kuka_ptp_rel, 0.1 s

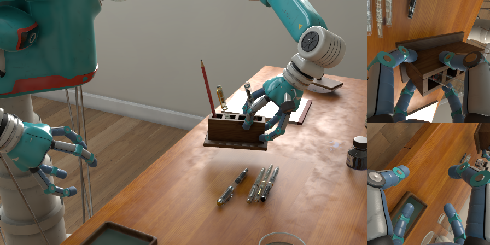R joints 64 19 -62 87 87 -54 11, 406 122 102, -14 72 -68, 61 60 52, 71, tips 0 -42 123, 42 0 123, 0 42 123, -42 0 123. L joints 21 90 -38 86 -57 86 -76, 318 506 80, -24 -51 -83, 39 -83 40, 44, tips 0 27 122, 29 0 123, 0 -30 123, -32 0 122. Torso joints 391. Camera 1190 103 555, -87 24 -44, 28 96 -2

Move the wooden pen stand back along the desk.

R: GRIP(71.3)
L: PTP_REL {A1 0.69, A2 -0.62, A3 -0.55, A4 -4.04, A5 -2.19, A6 3.47, A7 -6.70}
L: GRIP(29.0)
